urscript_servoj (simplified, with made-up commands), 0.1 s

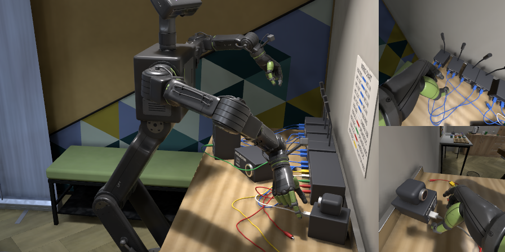R joints 85 35 -122 95 -135 91 7, 534 -303 71, 55 -11 -83, -18 -98 1, 57, tips 16 0 123, 15 100 124, 6 43 74, -10 40 66, -22 39 60. L joints 88 96 -77 126 -107 70 -81, 418 390 292, 29 -47 -83, -60 -77 23, 13, tips 15 -27 124, 15 -67 125, 7 -43 74, -10 -40 66, -21 -39 60. Torso joints 464. Base. Camera 454 -1557 794, -21 91 -35, 98 22 0
right: servoj([1.4905, 0.6043, -2.1299, 1.6602, -2.3478, 1.5924, 0.1229])
right: rq_move(105)
right: set_thumb([0.016, 0.000, 0.123])
right: set_index([0.015, 0.100, 0.124])
right: set_middle([0.006, 0.043, 0.074])
right: set_ring([-0.010, 0.040, 0.066])
right: set_little([-0.022, 0.039, 0.060])
left: servoj([1.5346, 1.6770, -1.3523, 2.2012, -1.8723, 1.2159, -1.4129])
left: rq_move(220)
left: set_thumb([0.015, -0.027, 0.124])
left: set_index([0.015, -0.067, 0.125])
left: set_middle([0.007, -0.043, 0.074])
left: set_ring([-0.010, -0.040, 0.066])
left: set_little([-0.021, -0.039, 0.060])
set_torso([0.464])
set_base([0.000, 0.000, 0.0000])

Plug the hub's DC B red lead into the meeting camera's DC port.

right: servoj([1.4887, 0.6271, -2.1413, 1.6993, -2.4208, 1.6150, 0.2187])
right: rq_move(64)
right: set_thumb([0.016, -0.013, 0.123])
right: set_index([0.016, 0.106, 0.123])
right: set_middle([0.006, 0.044, 0.074])
right: set_little([-0.021, 0.039, 0.059])
left: servoj([1.5344, 1.6758, -1.3524, 2.1993, -1.8723, 1.2157, -1.4136])
left: set_thumb([0.015, -0.026, 0.124])
left: set_index([0.014, -0.067, 0.125])
left: set_middle([0.006, -0.044, 0.074])
set_base([0.000, 0.000, 0.0001])
